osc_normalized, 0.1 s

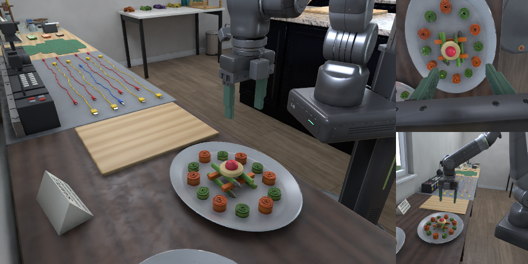R 448 234 198, 0 0 -100, -91 -42 0, 75. Camera 631 793 461, -12 -87 -49, -99 15 -2

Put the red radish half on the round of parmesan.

[-0.051, -0.037, 0.002, 0.000, 0.000, 0.000, -0.37]
